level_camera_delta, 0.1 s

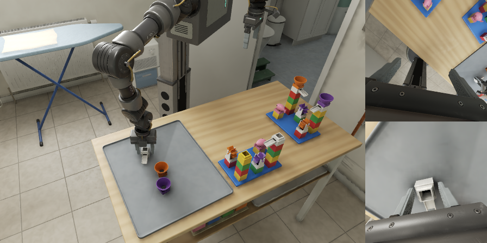R -167 924 799, 0 100 0, 100 0 1, 54. L 315 542 1139, 0 100 0, -53 0 -85, 110. Base. Camera 953, 0 68 74, 100 -1 0

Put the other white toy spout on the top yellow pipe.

R500500500500500500475 L500500500 B500500500
